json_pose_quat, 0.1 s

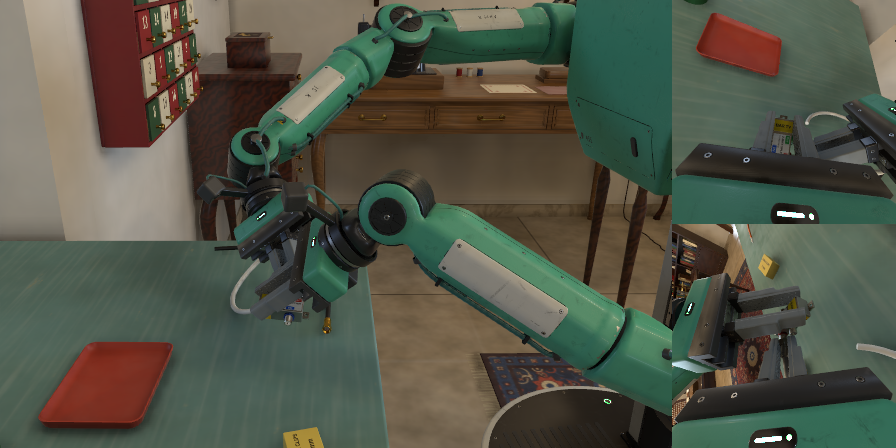R 689 235 73, -24 77 -59, 70 -29 -65, 11. L 731 264 77, 70 -29 -66, -18 -96 23, 24. Camera 731 940 453, -12 -92 -38, -99 13 0
{"right": {"position": [0.689, 0.235, 0.073], "rotation": [0.444, -0.800, -0.397, -0.073], "gripper": 0.011}, "left": {"position": [0.731, 0.264, 0.077], "rotation": [0.141, 0.909, -0.038, 0.390], "gripper": 0.024}}

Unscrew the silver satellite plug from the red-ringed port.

{"right": {"position": [0.687, 0.235, 0.072], "rotation": [0.368, -0.781, -0.480, -0.155], "gripper": 0.000}, "left": {"position": [0.732, 0.264, 0.077], "rotation": [0.139, 0.908, -0.036, 0.393], "gripper": 0.000}}
